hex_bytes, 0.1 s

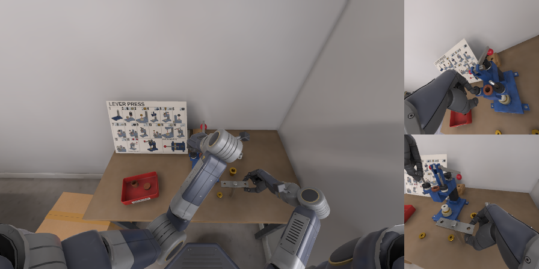R 181 615 262, -64 77 2, 3 1 100, 11, tips 15 29 124, 15 65 125, 6 45 62, -10 43 56, -22 42 51. L -5 507 346, -12 99 2, 43 7 -90, 3, tips 15 -34 124, 16 -60 126, 6 -43 74, -10 -40 66, -21 -39 60. Base. Head 0 49. Camera 752, 0 75 66, 100 0 0

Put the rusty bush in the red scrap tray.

7FC8007FE800800800FFF8008008008008008008008008008008008008008008008597E087481280083FF93800800800800800800800800800800800800800800800800800800800800
